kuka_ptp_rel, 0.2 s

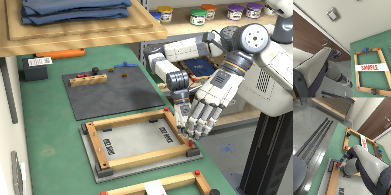R joints 65 38 -71 119 78 -64 9, 412 -3 87, -16 6 -99, 34 94 0, 4, tips 15 33 125, 16 61 126, 6 44 74, -10 40 66, -21 39 59. L joints 110 41 -71 84 71 -102 50, 611 255 412, 0 0 -100, -97 -24 0, 96, tips 15 12 123, 21 -106 124, 4 -106 125, -13 -107 122, -28 -104 102. Torso joints 628. Base. Camera 1096 750 924, -44 -70 -56, -86 50 5

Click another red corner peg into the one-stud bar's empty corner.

R: PTP_REL {A1 1.54, A2 -0.57, A3 -1.68, A4 0.97, A5 -1.41, A6 -0.04, A7 -5.42}
R: GRIP(0.0)
R: SET_thumb({thumb_x 0.0, thumb_y 3.2, thumb_z 0.1})
R: SET_index({index_x 1.1, index_y -3.1, index_z 0.1})
L: PTP_REL {A1 -0.05, A2 0.05, A3 -0.01, A4 0.01, A5 -0.01, A6 0.06, A7 -0.02}
